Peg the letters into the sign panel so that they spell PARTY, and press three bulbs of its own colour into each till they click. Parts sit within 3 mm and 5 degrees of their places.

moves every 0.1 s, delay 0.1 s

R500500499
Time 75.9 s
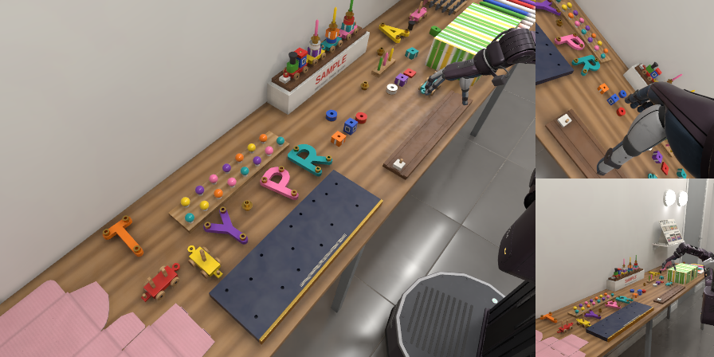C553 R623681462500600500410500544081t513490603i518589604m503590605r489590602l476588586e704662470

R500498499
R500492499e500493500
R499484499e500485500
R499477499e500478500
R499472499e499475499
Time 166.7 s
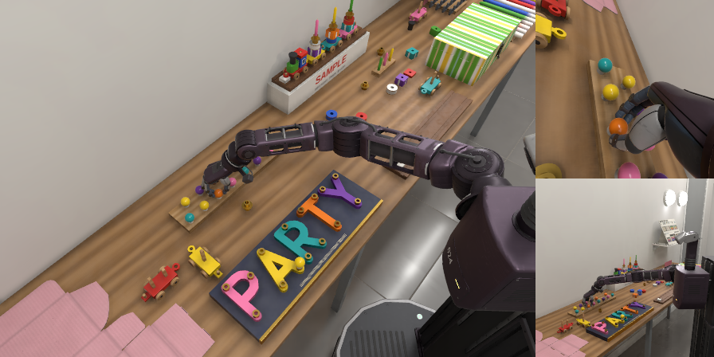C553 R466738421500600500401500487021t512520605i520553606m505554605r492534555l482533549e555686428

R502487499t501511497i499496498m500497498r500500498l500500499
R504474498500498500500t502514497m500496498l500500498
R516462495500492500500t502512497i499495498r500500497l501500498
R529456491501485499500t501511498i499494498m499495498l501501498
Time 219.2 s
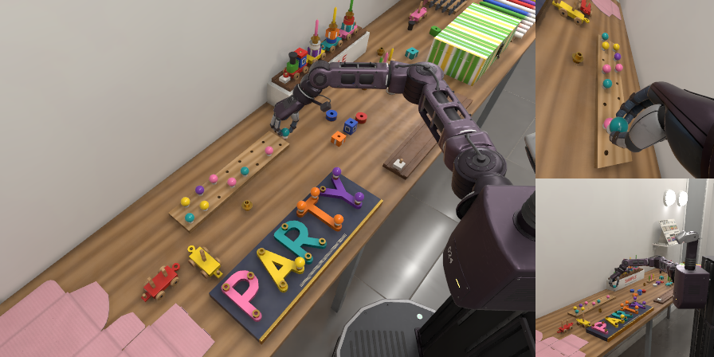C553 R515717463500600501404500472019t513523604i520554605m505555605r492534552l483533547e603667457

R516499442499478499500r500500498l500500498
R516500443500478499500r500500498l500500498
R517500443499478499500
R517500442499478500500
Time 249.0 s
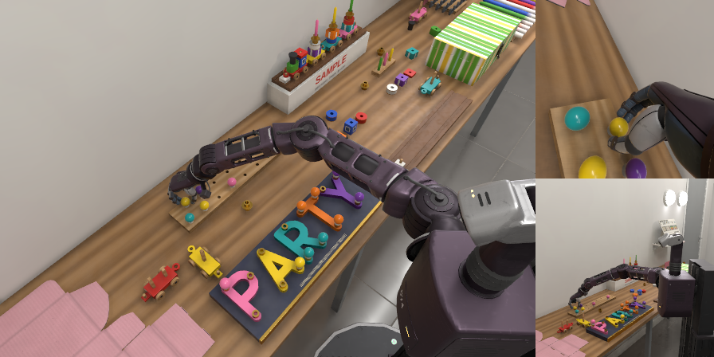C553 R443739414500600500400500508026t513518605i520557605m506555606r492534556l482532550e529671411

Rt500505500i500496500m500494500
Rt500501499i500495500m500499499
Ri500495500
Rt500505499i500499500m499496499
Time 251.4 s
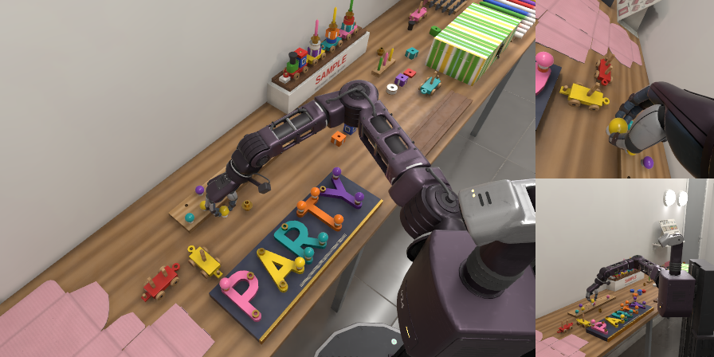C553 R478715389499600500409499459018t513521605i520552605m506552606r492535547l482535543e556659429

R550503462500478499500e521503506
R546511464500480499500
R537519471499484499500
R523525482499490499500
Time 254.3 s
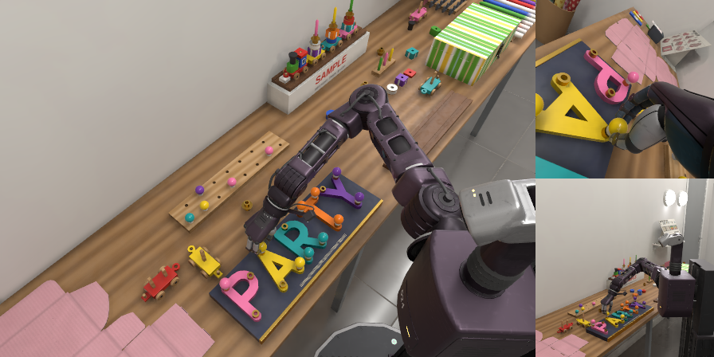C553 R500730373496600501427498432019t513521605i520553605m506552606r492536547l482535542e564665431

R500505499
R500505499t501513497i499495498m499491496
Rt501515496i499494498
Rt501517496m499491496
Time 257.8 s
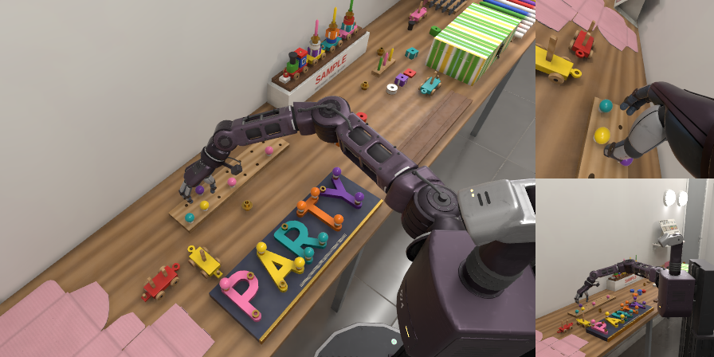C553 R457727411500600500410500457053t512507605i520572605m505572605r492534555l482533550e541665421

hold
hold
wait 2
R502498499
hold
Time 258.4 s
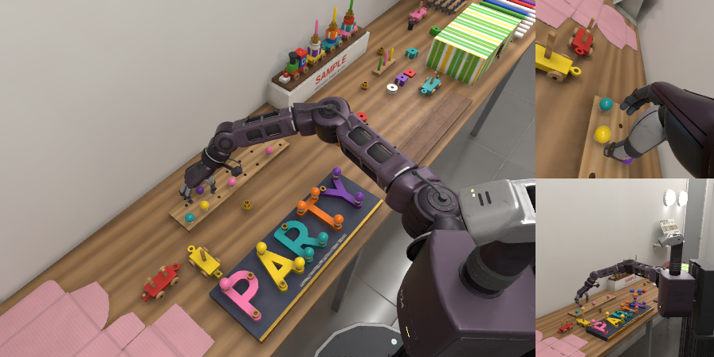C553 R457727411500600500410500457053t512507605i520572605m505572605r492534555l482533550e541665421

hold
hold
R501507499t500503500i500495500m500495500
R501515499
R501521499i500495500m500495500
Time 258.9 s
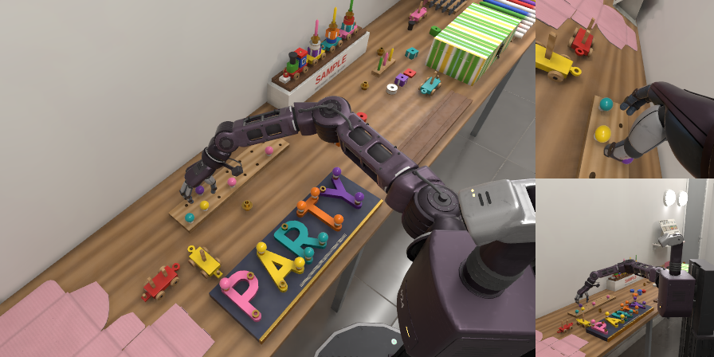C553 R458728411500600500410500457051t512507605i520570605m505571605r492534555l482533550e542666421

R501522498t500503500i500495500m500495500e495510497
R501520498t500503500i500495500m500495500e495509497
R501516499t500503500i500495500m500495500e496507497
R501509499t500504500i500495500m500495500
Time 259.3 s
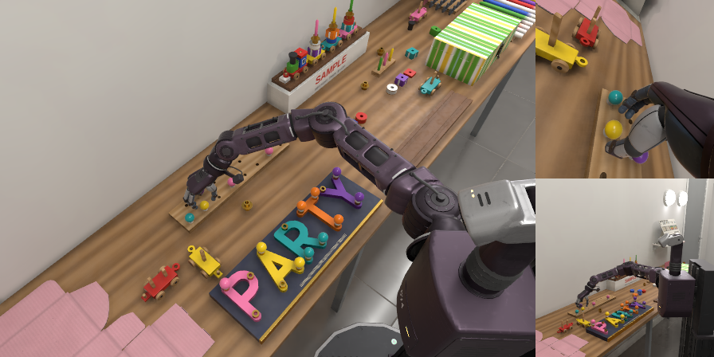C553 R458736411500600500410500457041t513511605i520564605m505564605r492534555l482533550e540669420

Rt500505500i500495500m500495500
R501500499t500505500i500495500m500495500
Rt500506500i500495500m500495500
Rt500506500i500495500m500495500
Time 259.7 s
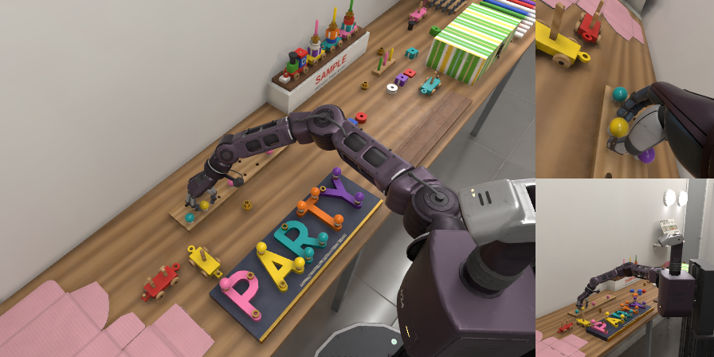C553 R458738411500600500410500457029t513516605i520557605m505558605r492534555l482533550e539670420

Rt500506500i500495500m500495500
Ri500495500m500494500
R501492499t500505499i500498499m500498499
R501481499t501512497i499496498m500496497r500500498l500500499
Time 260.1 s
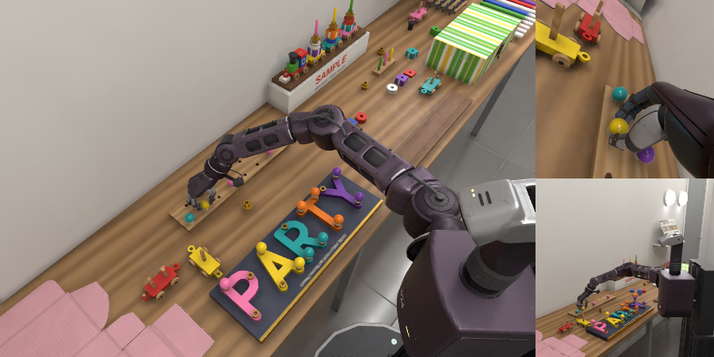C553 R458738411500600500410500457021t513520605i520553606m505553606r492534555l482533550e539670420

R504468496500498500500t501517495i499494498m500494497l501500498
R509458491500496500500t501517495i499493498m499493497r500500497
R518457482500492500500i498491498m499491497l501500498
R528464472500487499500i498491497r500500498l500500498e522482512
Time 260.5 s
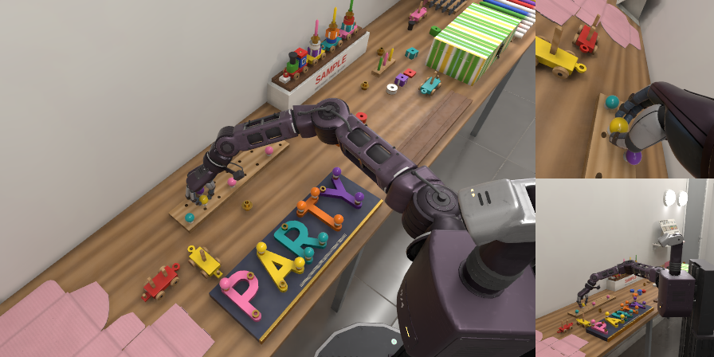C553 R459729410500600500410500455019t513522605i521553605m505554605r492534553l483533548e542666422

R537475464500482499500r500500498l500500498e523487512
R541483459500480499500r500500498l500500498
R543489456500479499500
R543493454500479499500r500500498l500501498
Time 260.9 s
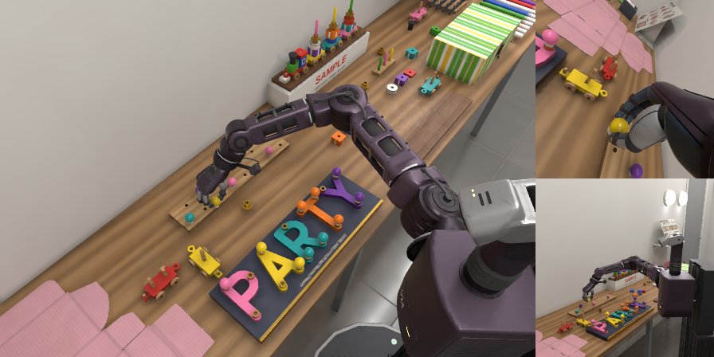C553 R471718398500600501421500439018t513522605i520552605m505553605r492534551l482533546e551660427

R542496453500480499500
R542500452500480499500
R541502452500480499500r500501499l500501499
R541502452500480499500
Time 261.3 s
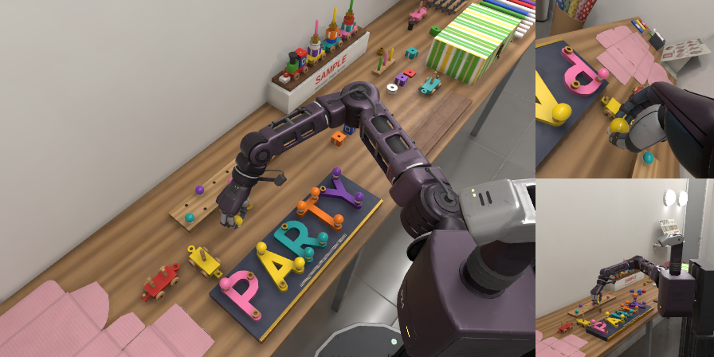C553 R486716381500600502439501420018t513522605i520552605m505553605r492534549l482534544e557660429

R540500452499480499500e498497499
R541498452499480500500
R540501453498480500500r499501499
R538509456499481500500
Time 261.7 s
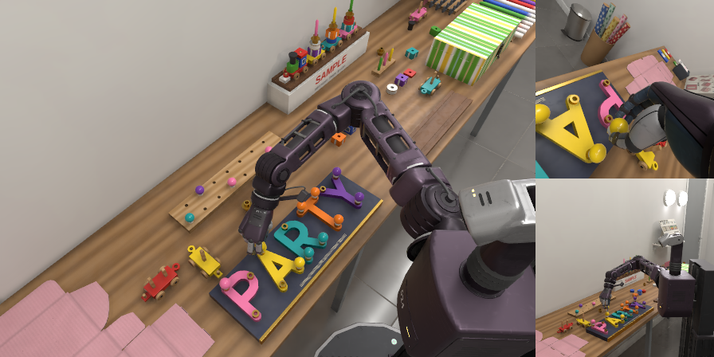C553 R502716364500600501462501408018t513522605i520552605m505553605r492535548l482535543e557660429

R530517465499485499500
R518522478499491499500
R508520490499496499500
R503512496
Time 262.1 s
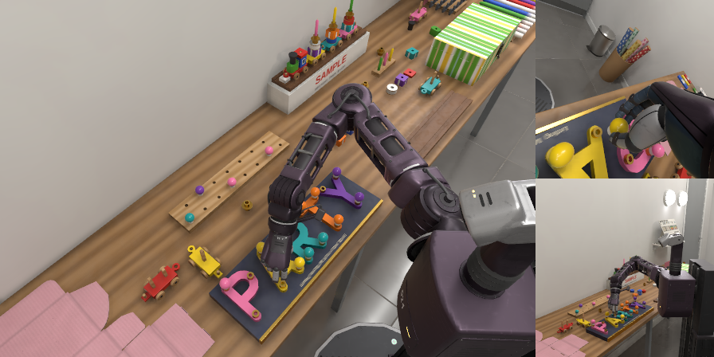C553 R513721351500600501480500402018t513522605i520552605m505553605r491535547l482535543e552661427

hold
R501500499
hold
R501501499
R500506499
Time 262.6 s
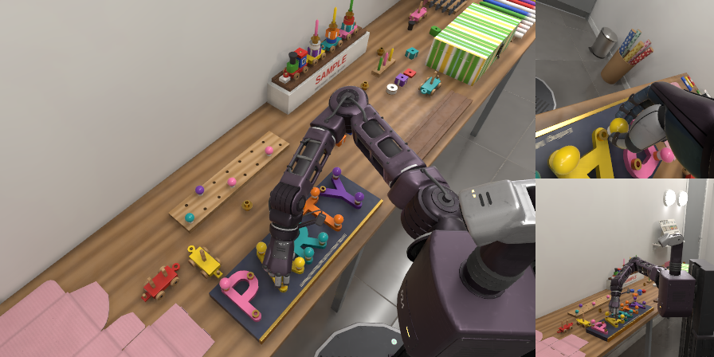C553 R514724351500600500481500402018t513522605i520552605m505553605r491535547l482535543e551662427

R500511499
R500513499t500516496r500501499
R500511499
R500507499
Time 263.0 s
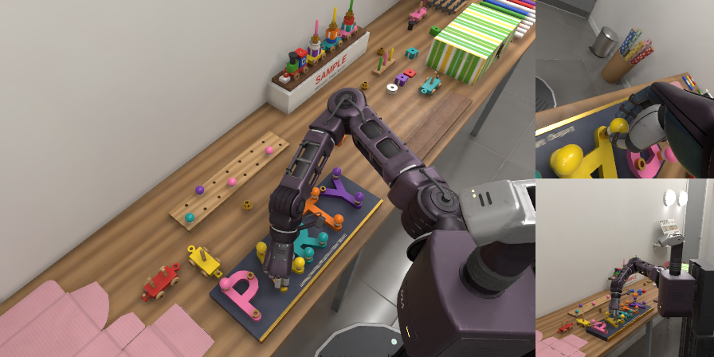C553 R514727351500600500481500402018t513522605i520552605m505553605r491536547l482535543e550663426

hold
R501500499
hold
hold
R500502499e499498499
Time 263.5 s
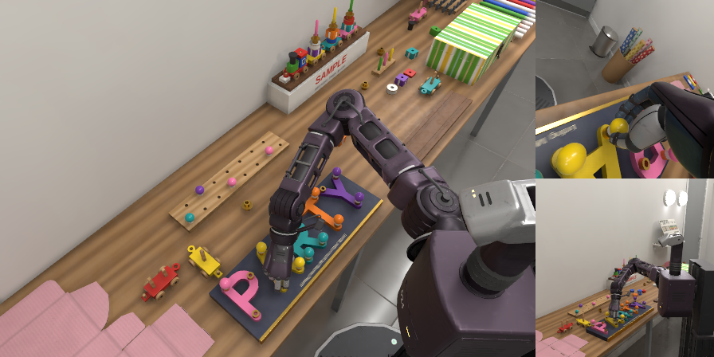C553 R514729351500600500481500402018t512522605i520552605m505553605r491536547l482535543e550664426

R500504499e499498500
R500505499
R501505499
R501505499
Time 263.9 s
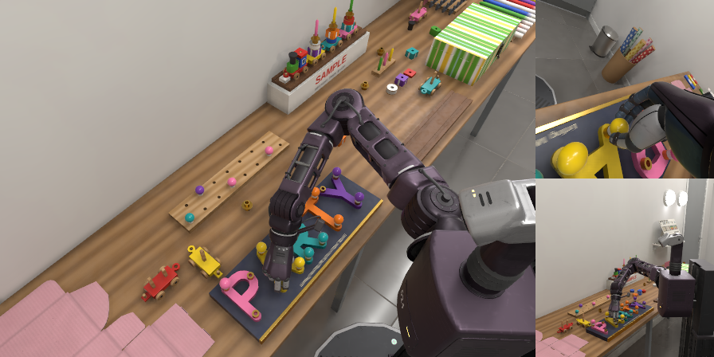C553 R514730351500600500481500402018t512522605i520552605m505553605r491536547l482535543e550664426

R500504499
hold
R500502499
R500499499
R500497499
R500496499
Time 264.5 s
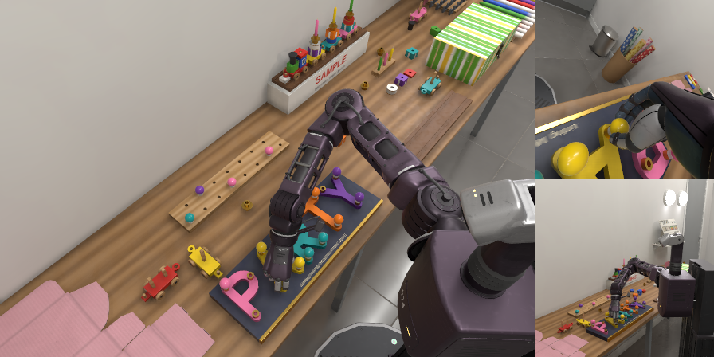C553 R514731351500600500481500402018t512522605i520552605m505553605r491536547l482535543e549664426

hold
hold
hold
R501501499t500513497i499495499m500494498
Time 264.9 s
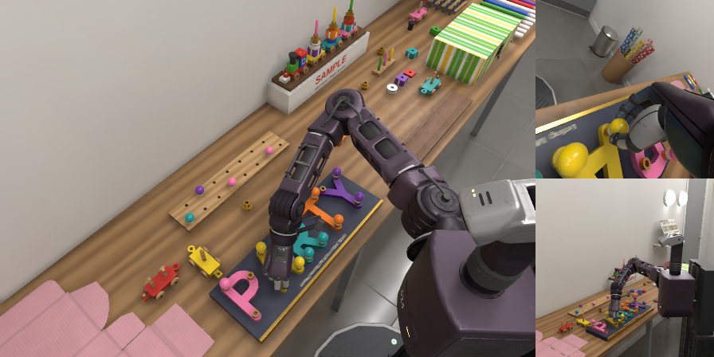C553 R514730351500600500481500402018t512521605i520552605m505553605r491536547l482535543e550663426

R501502499t500504499i500498499m500498499
Rt500499500i500501500m500501500
R500499499t500497500i500503500m500503500
R500488499t500495500i500505500m500505500
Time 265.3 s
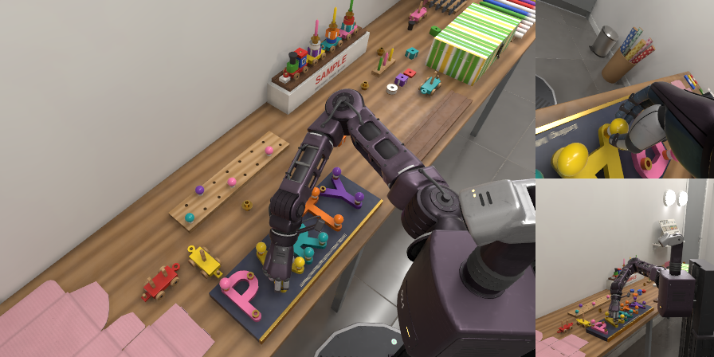C553 R514730351500600500481500402021t512520605i520553605m505554606r491536547l482535543e550664426

R498477501t500485499i501518500m500517499r500499503l500500501
R488473510500506500500t500487500i500517500m500516500l500498505
R475477521500512500500t501492500r500498506
R463484531500518500500m501504500r500500504l500500502
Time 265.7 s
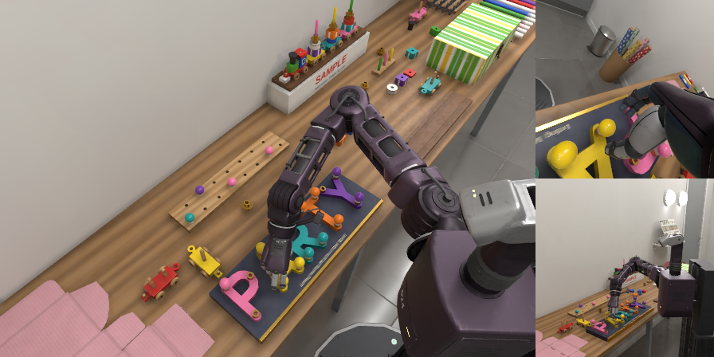C553 R511723353500600500477500403051t512507605i520570605m505570605r491535550l482533546e552662427

R457490535501520500500r500500503l501500501
R454494536501520500500r500500502l501500501e499496499
R453496536501521500500e496494498
R453498536500521501500r500500501l500500501
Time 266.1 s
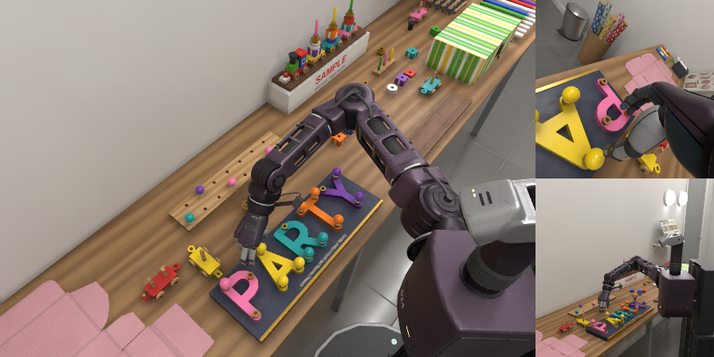C553 R495719366501600500454500411054t513506605i520572605m506572605r491534554l482533548e554661428

R452500535500521501500r500500501l500500502
R452501535500521501500
R452502534500521501500
R453501532501521501500
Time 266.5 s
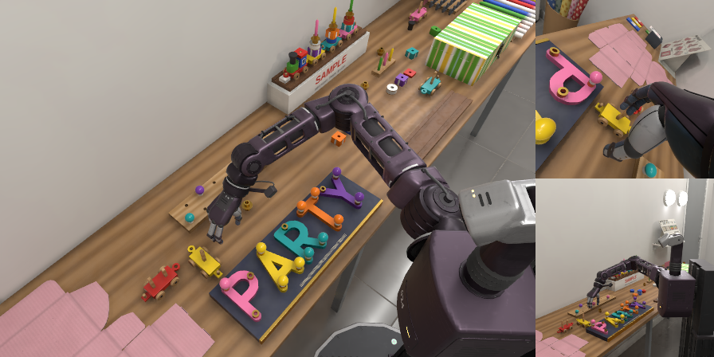C553 R477719380500600499432500427054t513506605i520572605m506572605r492534555l482533550e550660426

R455499531501521501500
R457496531501521501500e478497487
R460497530500521500500e477496485
R463504528501520500500
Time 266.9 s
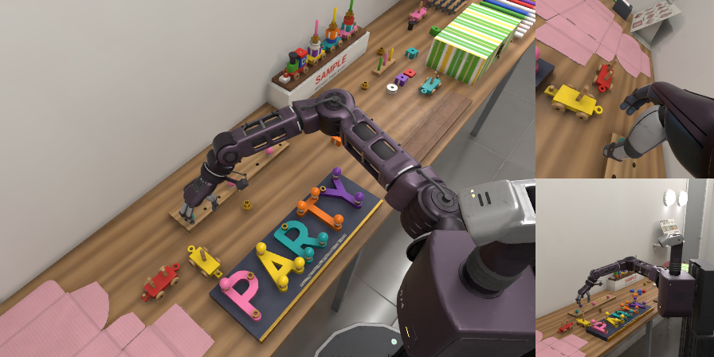C553 R460718392500600499415500448054t513506605i520572605m506572605r492534555l482533550e542660422

R467514524501518500500
R479523515501512501500
R490524507501506501500
R498517501
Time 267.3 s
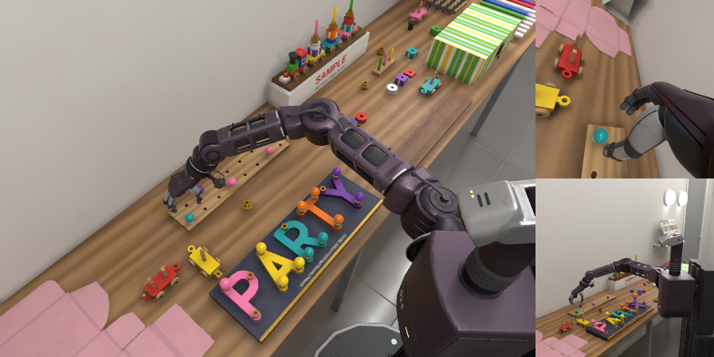C553 R449724400500600499406500466054t513506605i520572605m506572605r492534555l482533550e534662416

hold
hold
hold
hold
R501508499t500503500i500495500m500495500
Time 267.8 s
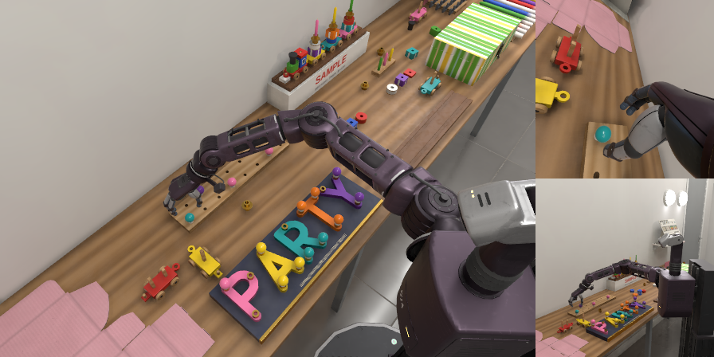C553 R448727400500600500406500467054t513506605i520572605m506572605r492534555l482533550e533664415

R501515499
R501522499t500504500i500495500m500495500
R500521499t500503500i500495500m500495500
R500519499t500504500i500495500m500495500
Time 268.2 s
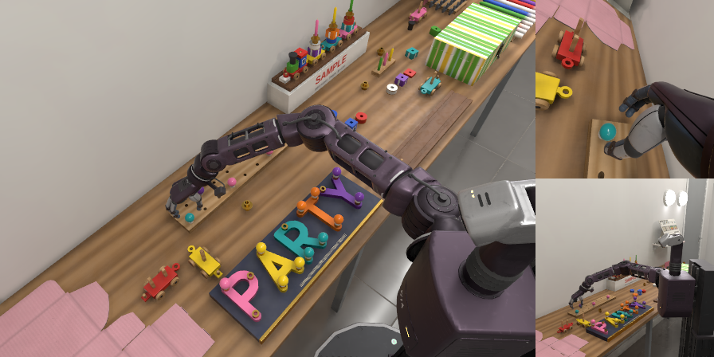C553 R448732400500600500406500467046t513509605i520567605m506567605r492534555l482533550e533667414

R501515499i500495500m500495500
R501509499t499504500i500495500m500495500
Rt499505500i500495500m500495500
R501500499t500505500i500495500m500495500
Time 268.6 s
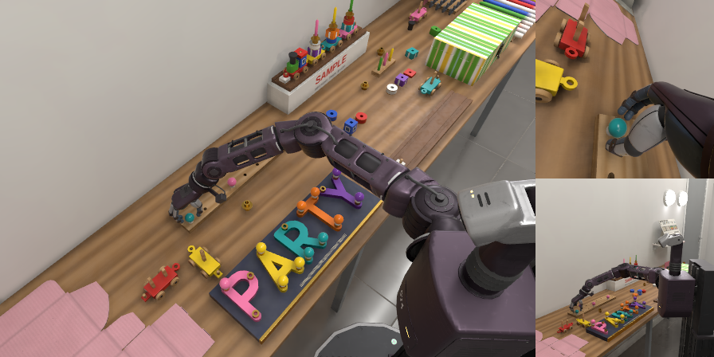C553 R448738400500600500406500467037t513512605i520562605m506562605r492534555l482533550e532670413

Rt500506500i500495500m500495500
Rt500506500i500495500m500495500
Rt500506500i500495500m500494500
Ri500495500m500494500
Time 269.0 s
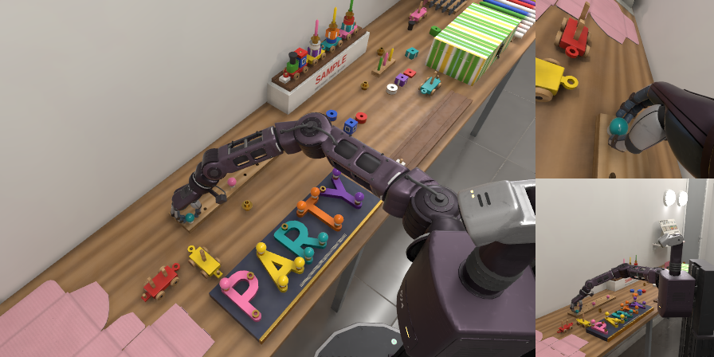C553 R448739400500600500406500467023t513519605i520555605m506555606r492534555l482533550e532671413

R501492499t500505499i499498500m500498499
R501481499t501512497i499497499m499496498r500500499l500500498e501486502
R503467499t501518494i499494497m499494496r500500498l501500498e506480507
R507456498500499500500t501517495i499493497m499493496l501500498e511475509
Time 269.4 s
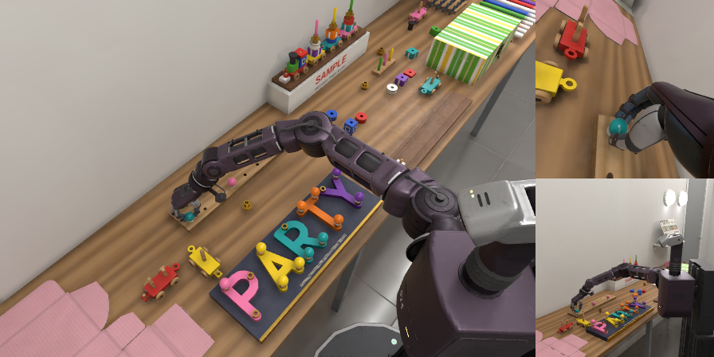C553 R448736400500600500406500467020t513521605i520553606m505553606r492534555l482533550e532669414

R516455497500497500500t501517495i499491497m500490496r500500498l501500498
R529458495500494500500t501516496r500500498
R543470493500492500500r500500498l500500498
R554482492500491500500r500500498l500500498
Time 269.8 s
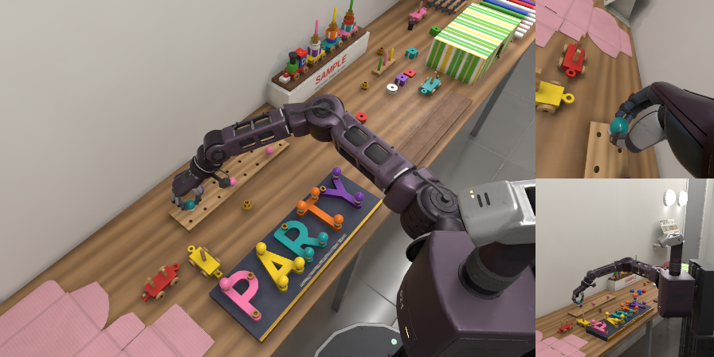C553 R453720400500600500407500464019t513522604i521553605m505554605r492534552l483533547e538660419

R561492492500490499500e551500526
R562497491500489499500t501517495r500500498l500501498e550505522
R563498491500488499500e553509519
R563499490500488499500r500501498l500501498
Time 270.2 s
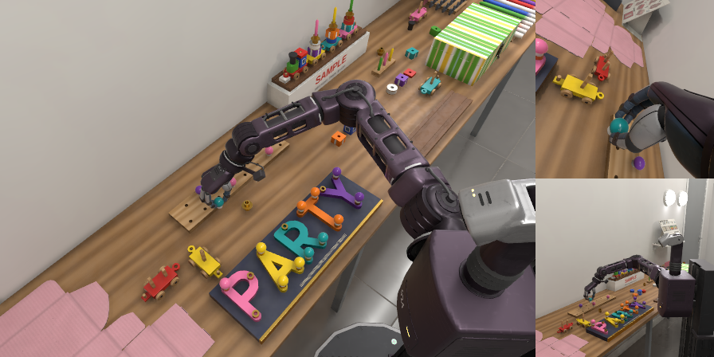C553 R474715397499600500412499453019t513522605i521552605m505553605r492534550l482533545e556659429

R562499491500488499500
R562499491499488499500
R560504491499489499500
R556512492500490499500r500501499l500501499
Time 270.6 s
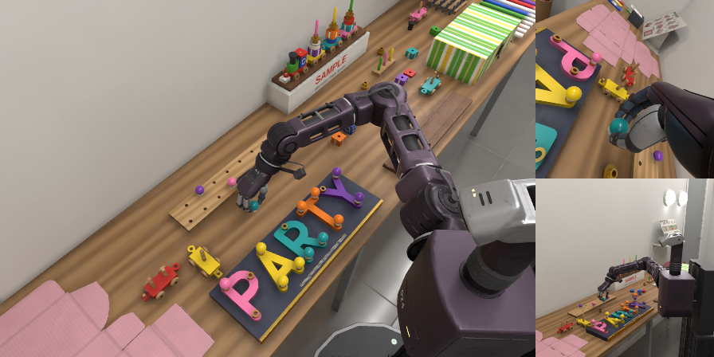C553 R497715394499600500420500440019t513522605i521552605m505553605r492535548l482534543e577665434

R543520493500492499500
R526525495500495499500
R511522498
R503513499500499499500t501512497i498495499m500493498
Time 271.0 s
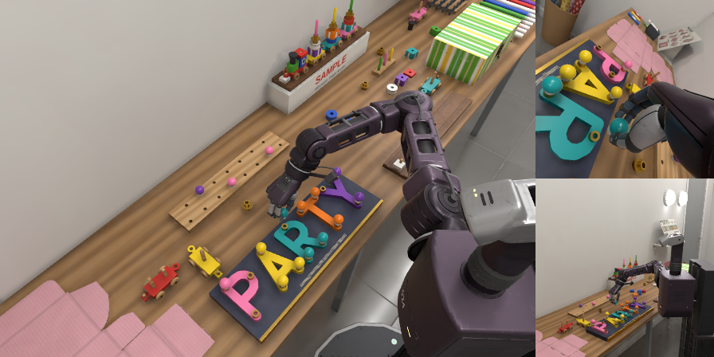C553 R514720392499600500426499432019t513522605i521552605m505553605r492536547l482535542e591671434

hold
Rm500493497
hold
hold
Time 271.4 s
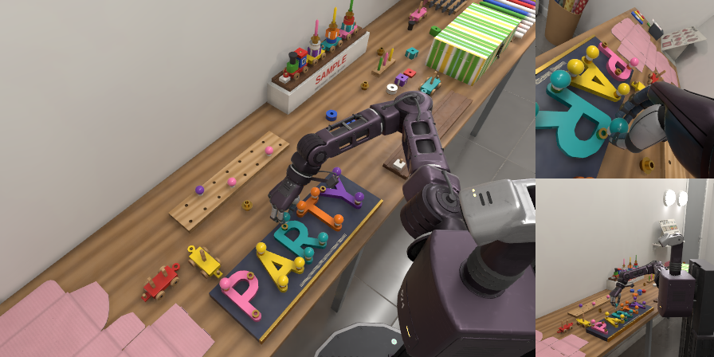C553 R515724392500600500427500431019t513522605i520553606m505553606r492536547l482535542e591671433

hold
R499500499
hold
R499501499
hold
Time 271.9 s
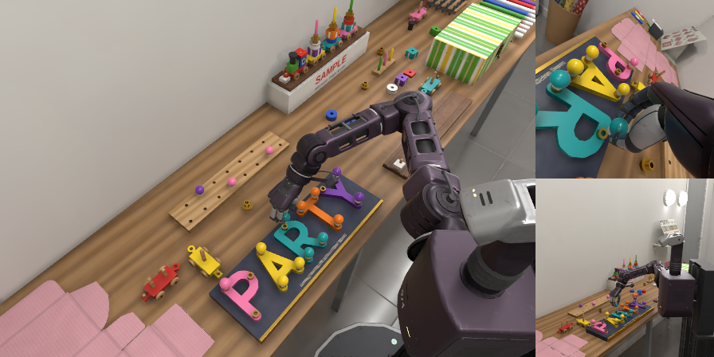C553 R515724392500600500427500431019t513522605i520553606m506553606r492536547l482535542e591671434

hold
hold
R500505498e499504499
R500511497
R500512498
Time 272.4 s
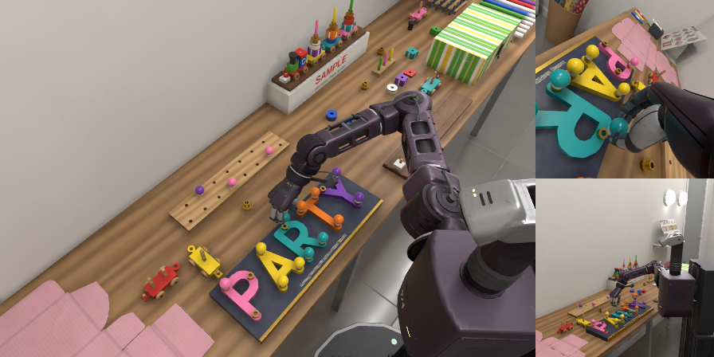C553 R515725392500600500427500431019t513522605i520553606m506553606r492536547l482535542e591671434

R500510499
R500506499
hold
hold
